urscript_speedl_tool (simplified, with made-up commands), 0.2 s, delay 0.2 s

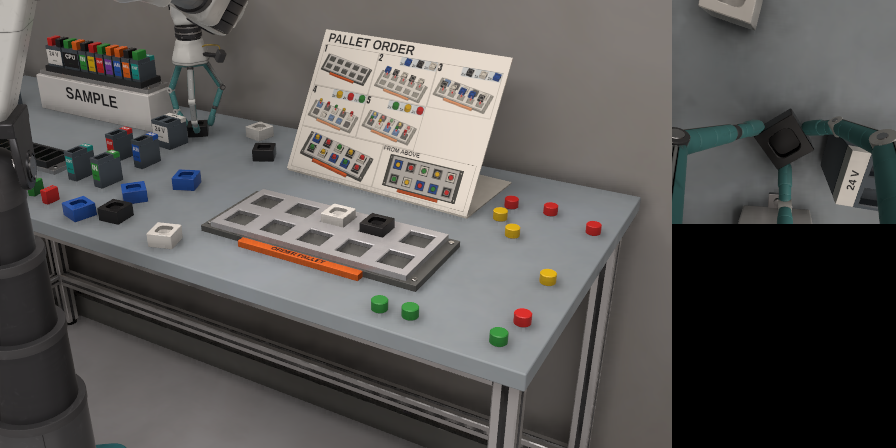R -335 651 1819, 0 100 0, -83 0 -55, 47, tips 0 -30 199, 24 14 198, -26 17 199. Base. Camera 675, -1 45 89, 100 2 0

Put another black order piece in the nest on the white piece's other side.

speedl(in_tool([0.200, -0.051, -0.060, 0.00, -0.01, 0.23]), a=5)
rq_move(208)
set_thumb([0.000, 0.000, 0.000])
set_index([0.000, 0.000, 0.000])
set_middle([0.000, 0.000, 0.000])
set_base([0.000, 0.000, 0.00])
